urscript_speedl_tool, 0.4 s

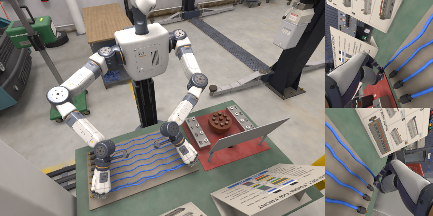R -318 839 260, -46 87 -17, 34 0 -94, 2, tips 17 35 124, 16 59 125, 6 45 63, -10 42 56, -22 42 51. L 121 841 413, 47 87 16, -33 1 94, 3, tips 15 -35 124, 16 -60 126, 6 -45 63, -10 -42 56, -22 -42 51. Base. Camera 902, -3 73 68, 100 4 0

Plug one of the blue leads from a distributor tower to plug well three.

speedl(in_tool([0.112, -0.096, -0.170, 0.00, 0.36, 0.01]), a=5) # right
rq_move(255) # right
set_thumb([0.000, 0.000, 0.000]) # right
set_index([0.000, 0.000, 0.000]) # right
set_middle([0.000, 0.000, 0.000]) # right
set_ring([0.000, 0.000, 0.000]) # right
set_little([0.000, 0.000, 0.000]) # right
speedl(in_tool([-0.195, 0.099, 0.001, 0.01, 0.35, 0.01]), a=5) # left
rq_move(255) # left
set_thumb([0.003, -0.024, -0.012]) # left
set_index([0.004, 0.025, -0.013]) # left
set_middle([0.000, 0.000, 0.000]) # left
set_ring([0.000, 0.000, 0.000]) # left
set_little([0.000, 0.000, 0.000]) # left
set_base([0.000, 0.000, 0.000])
